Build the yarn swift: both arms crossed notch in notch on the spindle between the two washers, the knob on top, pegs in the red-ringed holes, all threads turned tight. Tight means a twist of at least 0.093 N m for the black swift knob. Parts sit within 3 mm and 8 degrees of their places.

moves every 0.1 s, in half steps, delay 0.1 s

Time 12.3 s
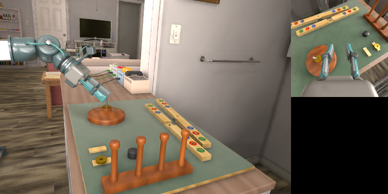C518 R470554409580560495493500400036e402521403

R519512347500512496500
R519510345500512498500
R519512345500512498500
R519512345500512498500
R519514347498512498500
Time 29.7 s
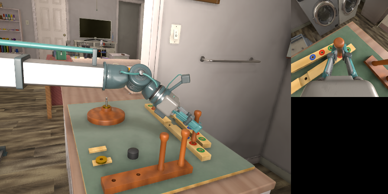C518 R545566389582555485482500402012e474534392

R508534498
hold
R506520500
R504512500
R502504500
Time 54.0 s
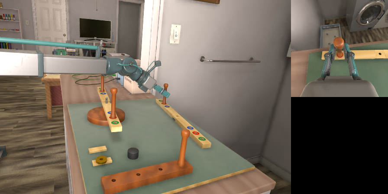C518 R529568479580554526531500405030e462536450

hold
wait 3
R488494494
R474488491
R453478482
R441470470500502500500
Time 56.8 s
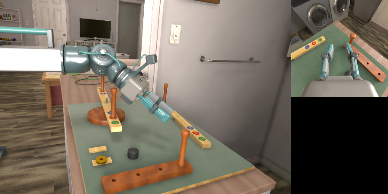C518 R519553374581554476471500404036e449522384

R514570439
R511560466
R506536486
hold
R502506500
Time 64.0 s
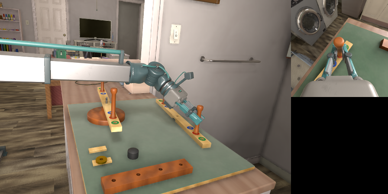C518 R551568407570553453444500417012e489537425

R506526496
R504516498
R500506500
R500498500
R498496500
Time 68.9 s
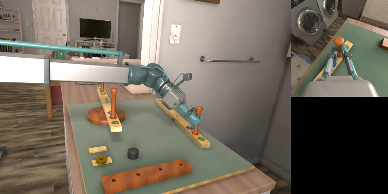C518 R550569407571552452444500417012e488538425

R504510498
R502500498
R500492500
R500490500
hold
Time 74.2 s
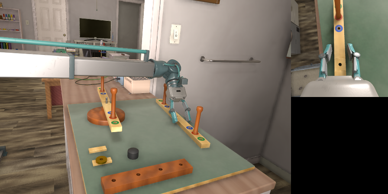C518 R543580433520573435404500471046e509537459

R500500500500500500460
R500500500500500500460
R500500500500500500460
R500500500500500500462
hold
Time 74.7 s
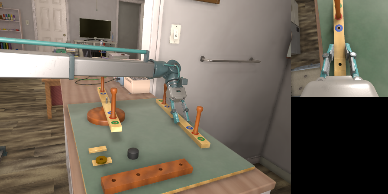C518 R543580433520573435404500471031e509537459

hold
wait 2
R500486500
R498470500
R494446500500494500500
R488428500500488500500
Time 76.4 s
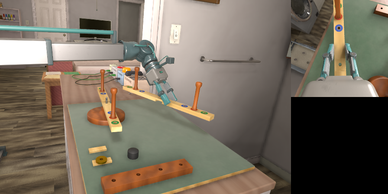C518 R528561435552573455434500425031e479520449

R444478506500450500500
R442478506500450500500
R440478506500450500500
R438478506500448500500
R434478506500448500500
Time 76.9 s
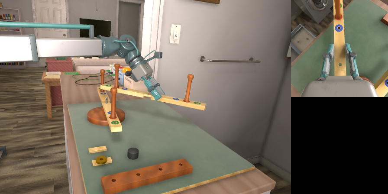C518 R517557436564573475464500407031e461517438

R428478507500448502500
R422480507500450502500
R414482507500450500500
R398484508500450500500
R384486508500450500500
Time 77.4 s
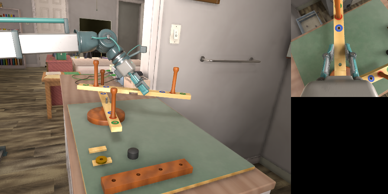C518 R502553437568573499499500400031e443513427

R376494508500452500500
R378504508500454500500
R404518507500466502500
R436524504500478502500
R468522503
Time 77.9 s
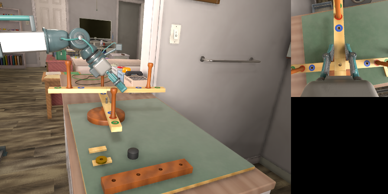C518 R480553439566573519529500404031e422513416

hold
hold
hold
hold
R500500498500498500500
hold
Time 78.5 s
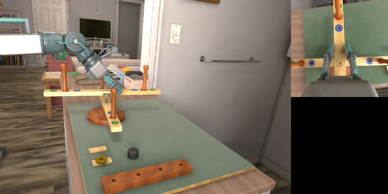C518 R477556439565573521531500405031e419516415

R500508498
R498518498
R498526498
R498530498
R500528500
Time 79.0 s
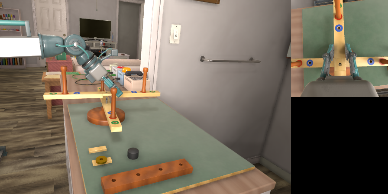C518 R477559439565573522532500405031e419518414

R500528500
R500526500
R498526500
hold
R500508500
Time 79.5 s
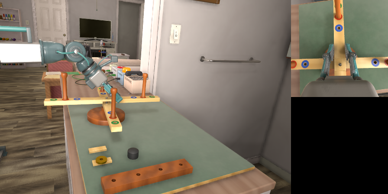C518 R477564439565573522532500405031e419523414

hold
hold
hold
R498504500
R500510500
R500516500
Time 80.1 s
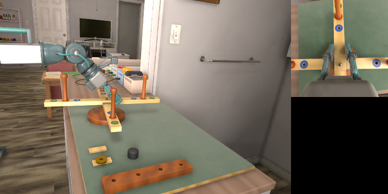C518 R477565439565573522532500405031e419524414

R500516500
hold
R500514500500500500512
hold
hold
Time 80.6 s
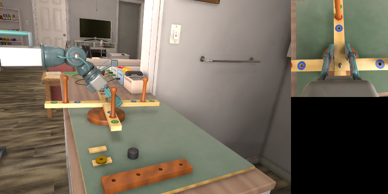C518 R477568439565573522532500405033e419526414

hold
hold
hold
hold
hold
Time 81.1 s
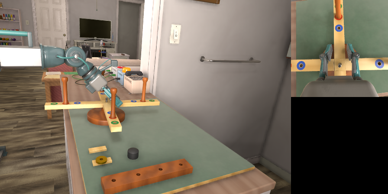C518 R477568439565573522532500405043e419526414

hold
hold
hold
R500488500
R498472498
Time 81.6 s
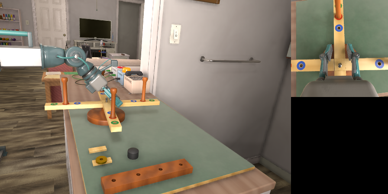C518 R477568439565573522532500405043e419526414

R496456492
R491448478500504500500
R480454449502508498500
R469466415502514496500
R456484387502520494500
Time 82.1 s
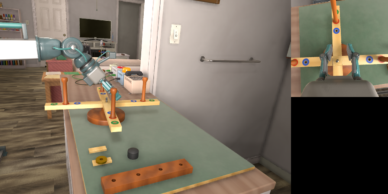C518 R475560434565573520530500405043e417520412

R452498374502522492500
R457508365502524490500
R465514361502524490500
R479514357502524490500
R491516354500524490500
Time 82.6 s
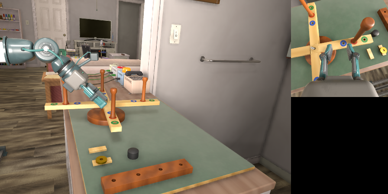C518 R467560409572569511515500401043e405521394

R509516356500524490500
R523516357500526490500
R537520361500526492500
R543524364500524492500
R546534374500522492500
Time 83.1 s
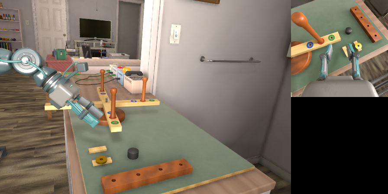C518 R470563381577564499499500400043e402526376

R542544388498520492500
R531548421
R518544451
R507530478
R502516492500502500500
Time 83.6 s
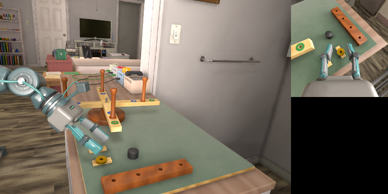C518 R477571363579561491489500401043e407534364

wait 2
R500500500
hold
R500506500
R500520500
R502534500
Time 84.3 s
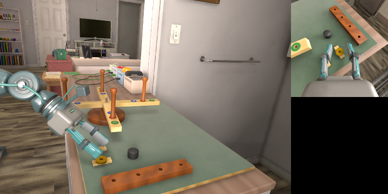C518 R477573362579561491488500401043e408536364

R502542502
R500536502
R500524500
R500510500
hold
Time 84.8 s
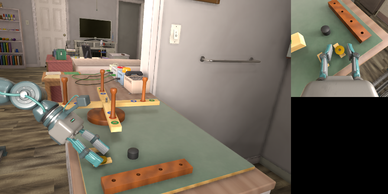C518 R477579363579561491488500401043e408541364

R500502500500500500460
R500500500500500500460
R500500500500500500460
R500500500500500500463
hold
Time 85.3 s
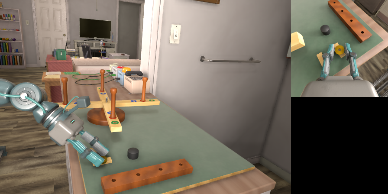C518 R477579363579561491488500401028e408541364

hold
hold
hold
R498486500
R496468502
R486440512
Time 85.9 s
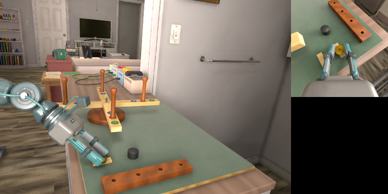C518 R477579363579561491488500401028e408541364

R471418529500502500500
R448416552
R431426574500504500500
R431438598
R444448618500504498500
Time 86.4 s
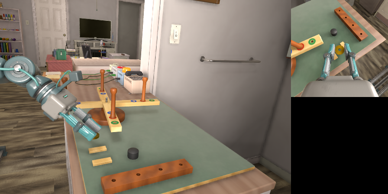C518 R469565371579561489487500401028e402530370

R465450631500504498500
R481452639500504500500
R493452642500504500500
R501452644500504500500
R507452644500504500500
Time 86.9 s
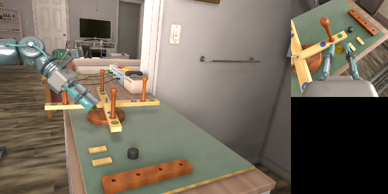C518 R463555397578561487484500401028e396522391

R511454644500504500500
R513464646502504500500
R515482642502504500500
R512512624500504500500
R511540598
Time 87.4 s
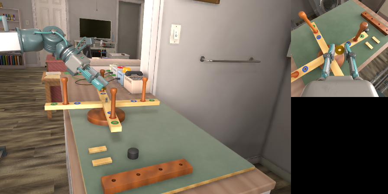C518 R465548425578561485481500402028e400515417

R506554562500502500500
R503554534
R500536514
R500520504
hold
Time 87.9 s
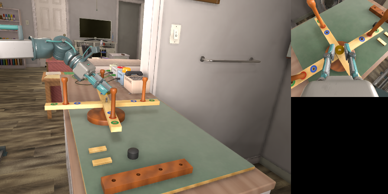C518 R466556436578561483479500402028e403522429

hold
hold
R500510500
R500518500
R500526500
R500528500
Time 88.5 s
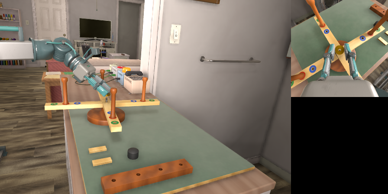C518 R466558436578561484479500402028e403524429

R500530500
R500528500
R500520500
R500512500
hold
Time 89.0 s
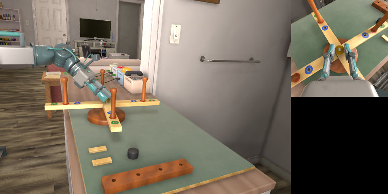C518 R466563436578561484479500402028e403528429

hold
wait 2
R500502500
R500504500
hold
R500502500500500500513
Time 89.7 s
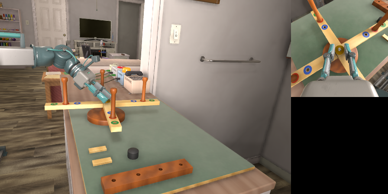C518 R466564436578561484479500402028e403529429

hold
hold
hold
hold
hold
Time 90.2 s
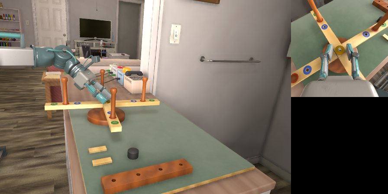C518 R466564436578561484479500402041e403529429

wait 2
R500488500
R500474500
R506456498500500502500
R518446493500500504500
R547452482502500512500
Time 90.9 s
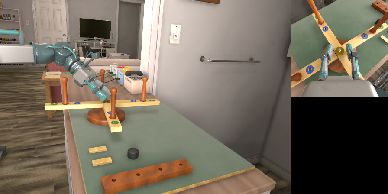C518 R467560436577561484480500402041e403526429

R577468471505500522505
R605486460507498530500
R618502452507498536500
R622512442507498540500
R618518432509500542500
